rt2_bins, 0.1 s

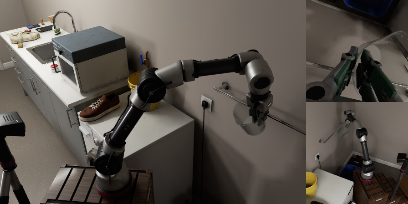R 325 -719 399, 28 -20 -94, 68 73 5, 10. Camera -628 -450 1089, 83 14 -54, 13 -99 -5

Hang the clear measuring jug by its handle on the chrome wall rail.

0 132 125 122 128 128 128 254
